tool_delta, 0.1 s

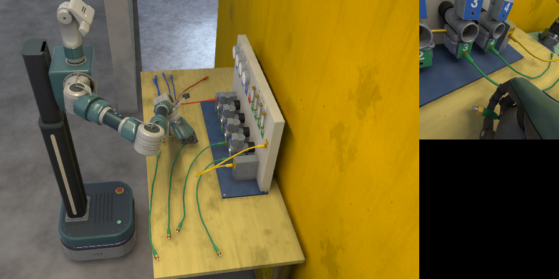R -26 1260 1340, 21 96 17, 63 0 -78, 1, tips 17 35 106, 20 57 107, 6 45 62, -10 42 56, -22 42 51. Base. Camera 1295, 3 68 73, 100 -5 0

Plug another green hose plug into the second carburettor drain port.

R526497509495501518499t503509496i501492496m500500500r500500500l501499500
